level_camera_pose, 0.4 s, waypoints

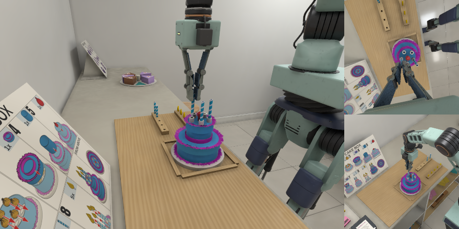R 62 166 526, 0 100 0, 95 0 30, 7. Base. Camera 383, 1 40 91, 100 -2 0
R516542382500600500595500530007 B500500500

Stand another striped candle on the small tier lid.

R516542382500600500595500530006
